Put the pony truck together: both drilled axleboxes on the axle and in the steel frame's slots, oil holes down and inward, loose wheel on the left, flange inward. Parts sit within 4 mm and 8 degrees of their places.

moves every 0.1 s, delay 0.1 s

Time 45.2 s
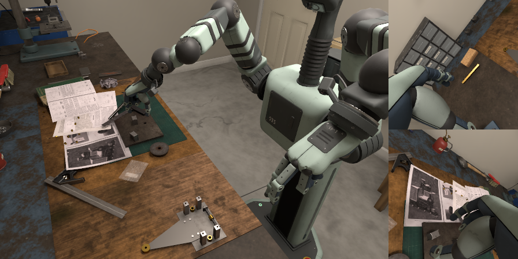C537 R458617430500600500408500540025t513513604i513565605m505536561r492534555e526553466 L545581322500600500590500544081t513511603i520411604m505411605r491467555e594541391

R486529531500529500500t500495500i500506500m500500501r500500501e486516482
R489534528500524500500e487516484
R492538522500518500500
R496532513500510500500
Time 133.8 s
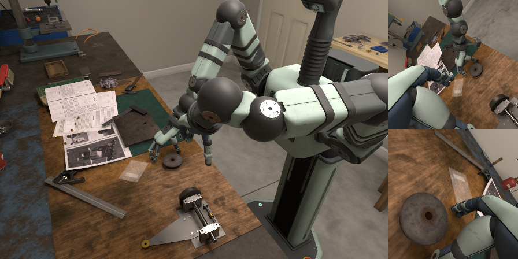C537 R480656422500600500410500456080t512493604i520586605m505585605r492534555e532551462 L506595361500600500544500410081t512510603i520411604m505411605r491466555e584557350

R508496495
R511497491
R512498488
R512500488
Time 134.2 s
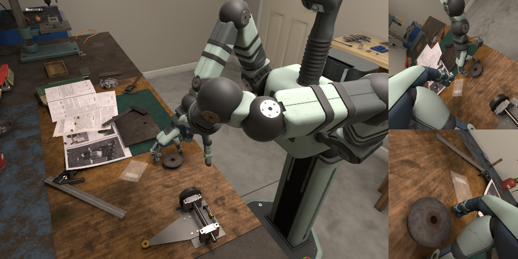C537 R483655419500600500410500457080t512493604i520586605m505585605r492534555e536550459 L506595362500600500544500410081t512510603i520411604m505411605r491466555e584557350

R509501491
R505501495
hold
R501500501
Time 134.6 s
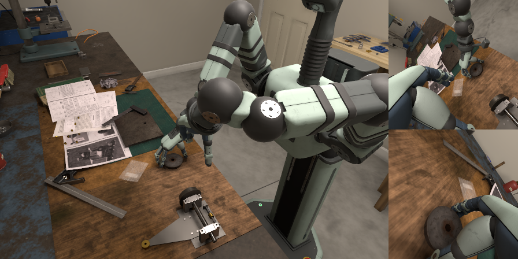C537 R486656415500600500410500457080t512493604i520586605m505585605r492534555e538550456 L506595361500600500544500410081t512510603i520411604m505411605r491466555e584557350

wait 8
Rt500501500m500499500
Rt500504500i500497500m500496500
Rt500505500i500496500m500495500
Rt500505500i500496500m500495500
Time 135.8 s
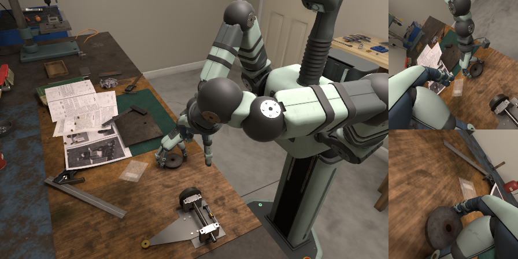C537 R486656416500600500410500457073t513497605i520583606m505582605r492534555e537550456 L506595361500600500544500410081t512510603i520411604m505411605r491466555e584557350

Rt500505500i500496500m500495500
Rt500505500i500496500m500495500
Rt500505500i500501500m500495500
Rt500505500m500495500
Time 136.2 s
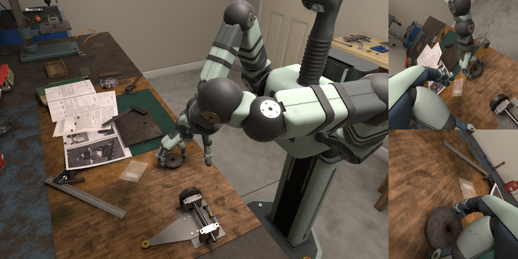C537 R486656416500600500410500457064t513502604i520580606m505577605r492534555e537550456 L506595361500600500544500410081t512510603i520411604m505411605r491466555e584557350

Rt500509501i500496501
Rt501523499i499487501m500489499r500500498
Rt502536494i499480500m500482497
Rt503537492i499481499m500481496r500500497
Rt503537491i498480499m500482496
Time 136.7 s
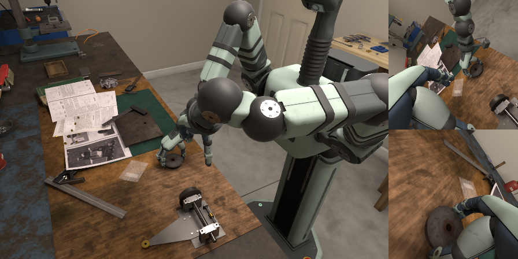C537 R486656416500600500410500457057t513506605i521578606m505574605r492534553e537550456 L506595361500600500544500410081t512510603i520411604m505411605r491466555e584557350

Rr500500498
Rt503536492r500500498
Rr500500498
hold
Rt502536492r500500498
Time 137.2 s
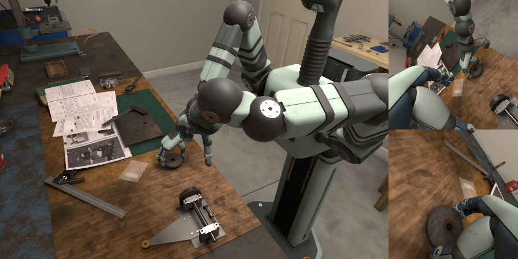C537 R486656416500600500410500457057t513506605i520578605m504574605r492534550e537550456 L506595361500600500544500410081t512510603i520411604m505411605r491466555e584557350

R500497501
hold
Rr500501498
hold
hold
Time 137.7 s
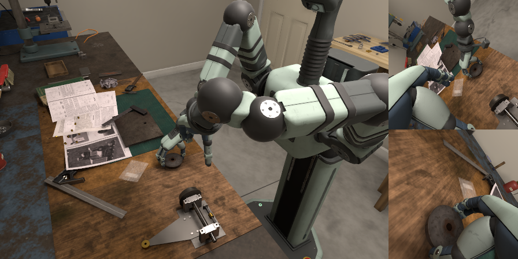C537 R486656416500600500410500457057t513506605i520578605m504574605r492535548e537550456 L506595361500600500544500410081t512510603i520411604m505411605r491466555e584557350

hold
Rr500501499
hold
R501498501 Lt500494501i500504501m500502500
R501497501 L501500502t500490501i500508501m500505500
R501495501 L501500503t500488501i500511501m500509500
R501491501 L501500504t500488500i500511500m500511500
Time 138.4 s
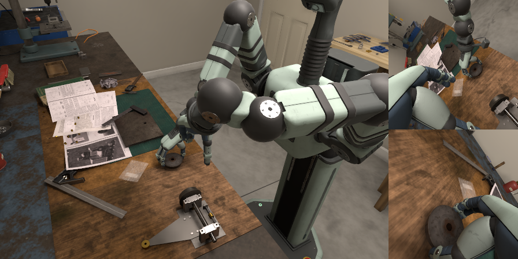C537 R486655416500600500410500457057t513506605i520578605m504574605r492536547e538550457 L506595362500600500544500410071t512501604i520419606m505415605r491466555e584557350

R501487501 Lt500488500i500510500m500511500
R501479501 L501500503t500493500i500510500m500511500
R501471500498500500500 L500501504t500494500i500505500m500511500
R503467495493500497500 L500501505t500496500i500504500m500505500
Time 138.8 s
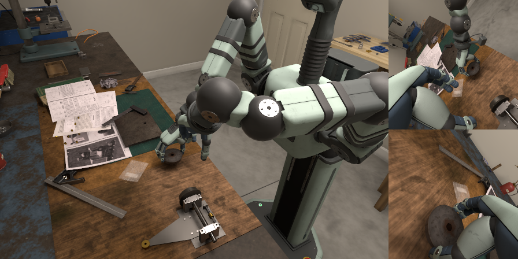C537 R486647415500600499410500457057t513506605i520578605m504574605r492536547e542546461 L505596363500600500544500410048t512491604i520431605m505429605r491466555e584557351

R504467490488500494500 L499501506i500503500m500505500
R506473486483500492500 L498501506t501493500i500504500m500502500
R507481484480500490500 L498501506t500500501i500501500m500501500
R507486482478500490500 L498502507t500497500i500502500m500502500
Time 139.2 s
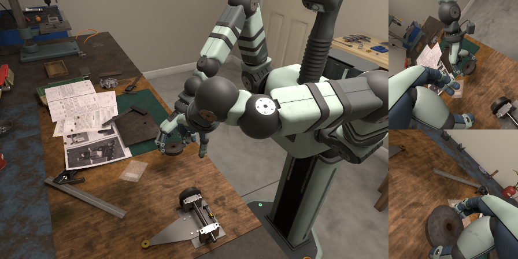C537 R488637410509598480410500457057t513506604i520578605m504574605r492536547e542544471 L505596364500600500544500410040t513486604i520434605m505433605r491466555e583557352

R507487480477500490500 L498502508t500502500i500499500m500501500
R508487480477500490500 L498502508
R508487481478500489500 L498502508i500499500
R508488480478500489500 L498502508
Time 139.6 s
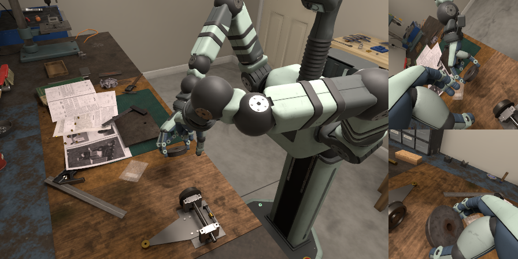C537 R492631399525581447410500457057t512506604i520578605m504574605r492536547e529548484 L503598368500600500544500410041t513487604i520433605m505434605r491466555e582556353

R508487479477500490500 L498502507
R509488479477500490500 L498502506
R509488480478500490500 L499502506
R509488479478500490500 L500502506
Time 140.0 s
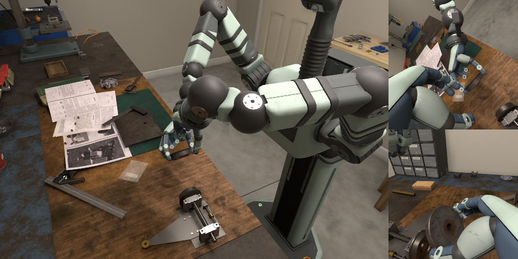C537 R495626390535559427410500457057t511506604i520578605m504574605r492536547e521554488 L502599370500600500544500410041t513487604i520433605m505434605r491466555e581556354

R509488479477500490500 L500501505
R508490479477500489500 L500501504
R507490480478500489500 L500501503
R507490482480500491500 L500500502
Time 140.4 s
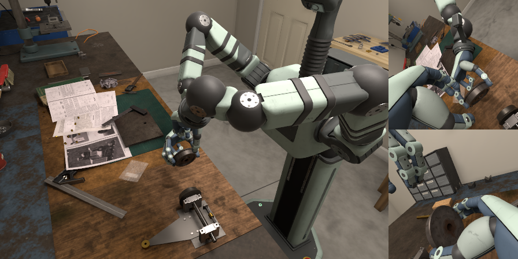C537 R498620379542522412409500457057t511507604i520578605m504574605r492536547e506569486 L501599372500600500544500410041t513487604i520433605m505434605r491466555e580556355

R507491484483500493500 L501499502
R507494488488500495500 L502500503
R505496493492500496500 L502500503
hold
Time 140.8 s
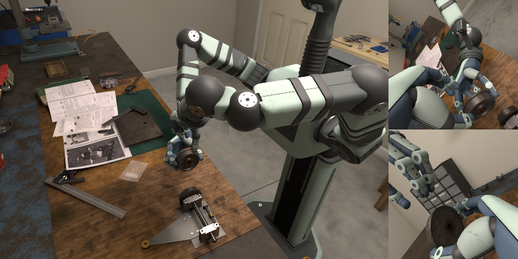C537 R500617374542501409409500458056t511507604i520578605m504574605r492536547e500578481 L501600372500600500544500410041t513487604i520433605m505434605r491466555e580555356

hold
hold
L501500501
hold
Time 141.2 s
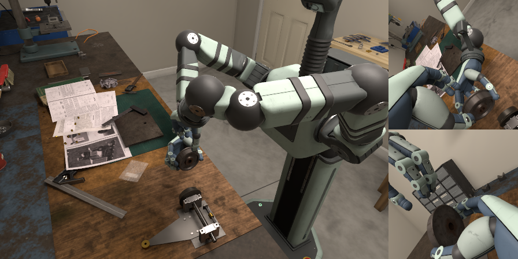C537 R501617374542500409409500458054t511508604i520577605m504573605r492536547e500579481 L501600373500600500544500410041t513487604i520433605m505434605r491466555e580555356

Rt506534492m501484497
R502499500
R503500500
hold
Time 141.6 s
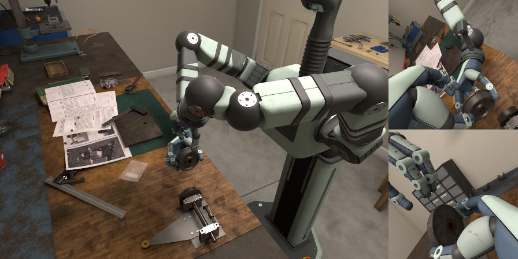C537 R501617374542500409409500458055t512508604i520577605m504573605r492536547e500579481 L501600373500600500544500410041t513487604i520433605m505434605r491466555e580555356

hold
hold
L501504502498498499500
L501510502497495499500
L500516502497494499500
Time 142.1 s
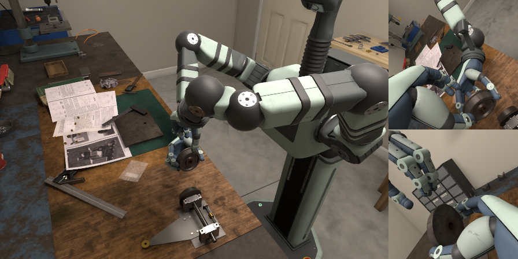C537 R501617373542500409409500458055t513508604i520577605m504573605r492536547e500579481 L501601373501600498546498411041t513487604i520433605m505434605r491466555e580554358

L500519501498496499500
L501517500
L501513500
L501507501
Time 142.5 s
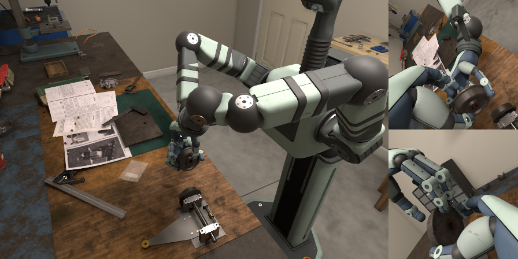C537 R501617374542500409409500458055t513508604i520577605m504573605r492536547e500579481 L500609373503600496550495413041t513488604i520433605m505434605r491466555e579553361

hold
hold
hold
Lt501494500i498506500m498506500
Lt501483500i499507501m498507502
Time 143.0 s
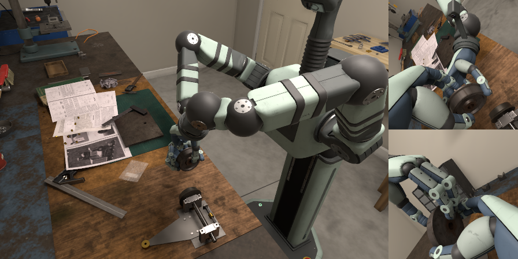C537 R501617374542500409409500458055t513508604i520577605m504572605r492536547e500579481 L500610373502600496550495413041t513487604i520434605m505434605r491466555e579553361

Lt503475496i499515497m499514495
Lt503475495i500514497m500514495
Lt504478493i499514496m500514494
Lt503475491i499514495m500513494
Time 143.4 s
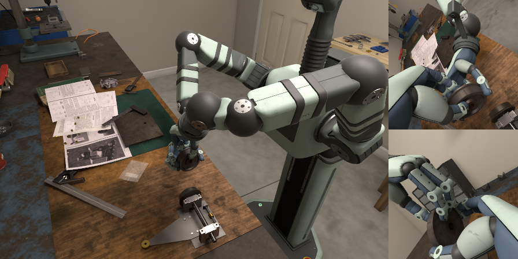C537 R501617374542500409409500458055t513508604i520577605m504572605r492536547e500579481 L500610373502600496550495413011t515470603i519445604m503445603r491466555e579553361

Lt503472488
Lt503471486
Lt503471485m501513493
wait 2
Rt501518498i499490500m501492499
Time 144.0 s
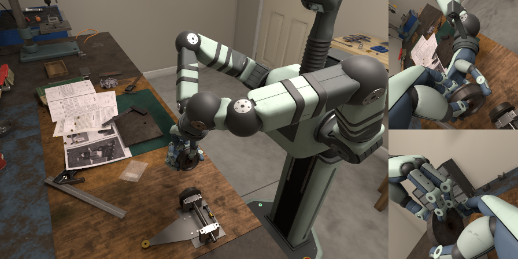C537 R501617374543500409409500457055t513508604i520577605m504572605r492536547e500579481 L500610373503600496550495413010t515469604i519446604m502446603r491466555e579553361

Rt500499500i500500501m500499500
Ri500501500m500501500
hold
Rt501500500i499500500m500501500
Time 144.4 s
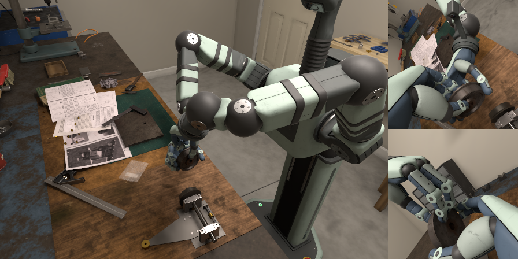C537 R501617374543500409409500457059t512505604i520580605m504574605r492536547e500579481 L500610373503600496550495413010t516468604i519445604m502447602r491466555e579553361

Ri500501500
R501500501t501495500i500504500m500504500
Rt501490500i500508499m501509500r500499504
Rt500488500i500508499m501513500r500497505
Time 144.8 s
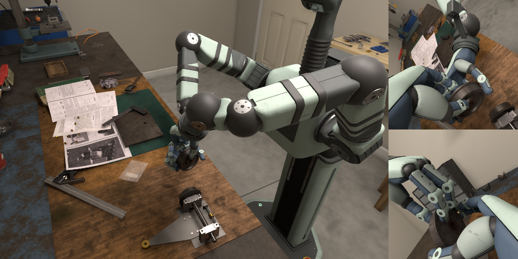C537 R501617373543500409409500457064t513503604i520583605m504577605r492536547e500579481 L500610373502600496550495413009t516468604i519445604m502447602r491466555e579553361

Ri500505499r500498506
Rm501504500r500499505
Rm500499500r500500504
hold
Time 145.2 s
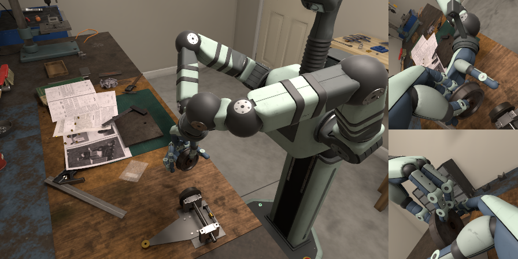C537 R501617374542500409409500458081t512493604i520589604m505587605r492534554e500579481 L500610373502600496550495413009t517468604i519445604m502448602r491466555e579553361

Ri500499500
Ri500498501e497506503
Ri500498501e492516511
Ri500497501e489524516
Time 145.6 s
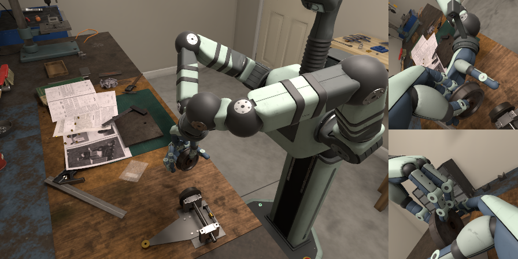C537 R501617373542500409409500458081t512492604i520588605m505586605r492534555e498582483 L500610373502600496550495413009t517468604i519445604m502448602r491466555e579553361

Re490526516
Ri500499500e491527515
Re492527514
Re494527511
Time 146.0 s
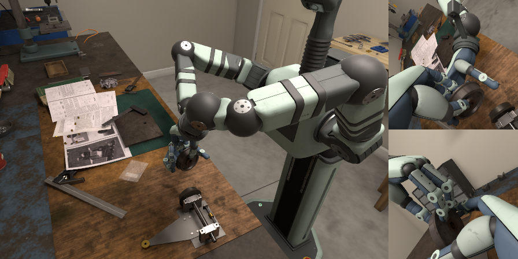C537 R501617374542500409409500458081t512492604i520585605m505586605r492534555e495590489 L500610373502600496550495413009t517468604i519445604m502448602r491466555e579553361

R500499503e496524511
R497499510e499514514
R494500519501500501500
R491501528505500503500
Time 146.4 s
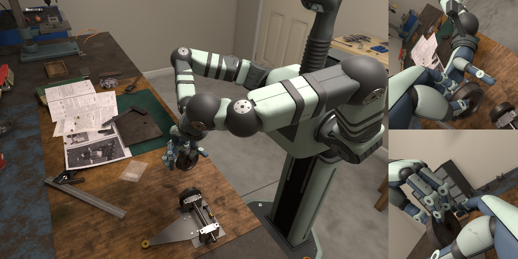C537 R499617377542501409409500458081t512492604i520586605m505586605r492534555e494598497 L500610373502600496550495413009t517468604i519445604m502448602r491466555e579553361

R493501527511499506500 L503498499
R500502509519499509500 L505498494
R507503491526500512500 L508500485
R511504482528500513500 L513504472
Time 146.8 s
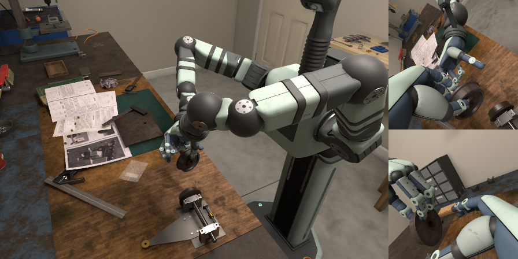C537 R498619383541528414410500457081t512492604i520586605m505586605r492534555e498586501 L501610370502600496550495413009t517468604i519445604m502448602r491466555e580553359

R511504481528500514500 L518509462501501500500
R511504482528500514500 L521515457501502501500
R511503484528501514500 L523520455501503501500
R512504484528501513500 L524521455501503501500
